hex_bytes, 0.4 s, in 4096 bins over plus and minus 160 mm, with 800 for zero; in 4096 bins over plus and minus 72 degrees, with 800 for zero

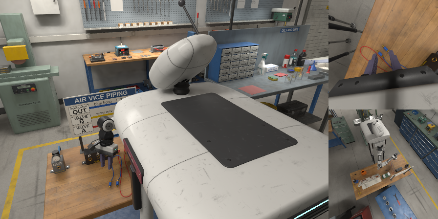R -293 734 819, -7 98 -18, -92 1 40, 33. Base. Camera 880, 0 46 89, 100 0 0

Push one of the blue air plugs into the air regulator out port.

6E1858A38895845531B39800800800
